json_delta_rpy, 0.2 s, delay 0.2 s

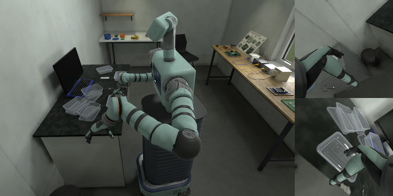R 317 -348 56, -23 4 -97, 96 -17 -23, 81, tips 12 -10 103, 18 89 104, 3 88 104. L 417 303 302, 0 -1 -100, -100 0 0, 81, tips 13 10 103, 18 -89 104, 3 -90 105. Base. Camera 315 844 881, -16 -80 -57, -98 20 0

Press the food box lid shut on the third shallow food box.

{"right": {"position": {"x": 0.4, "y": -0.2, "z": 11.2}}, "left": {"position": {"x": 0.4, "y": -0.5, "z": -0.1}}}
